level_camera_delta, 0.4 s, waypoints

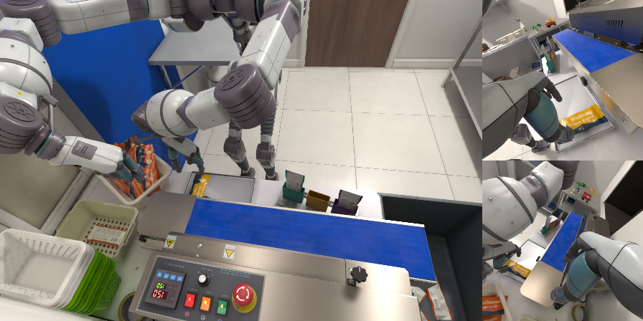R -378 521 384, -9 98 15, 98 11 -17, 48, tips 21 11 154, 21 105 155, 9 54 93. L -296 787 583, -4 98 -20, -98 1 21, 48, tips 21 -11 153, 22 -104 154, 9 -55 93. Base. Camera 916, -10 79 61, 99 12 0

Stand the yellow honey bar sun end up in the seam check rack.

R500500500500500500501t500500500i500500500m500500500 L503593461500499500499t500500500i500500500m500500500 B500500500
